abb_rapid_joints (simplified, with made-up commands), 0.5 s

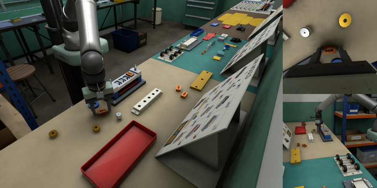R joints 15 53 -20 76 19 55 -12, 599 -288 21, -1 0 -100, -45 -89 0, 54. Torso joints 474. Camera 1042 -588 516, -48 62 -63, 79 61 0
MoveAbsJ [15.3,52.9,-20.0,76.1,19.3,54.5,-12.2], v10, fine, tool0;
g_MoveTo 54.1;
Set_torso [474.1];

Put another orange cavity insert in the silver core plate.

MoveAbsJ [15.3,52.3,-19.9,76.4,19.1,54.4,-12.9], v10, fine, tool0;
g_MoveTo 25.3;
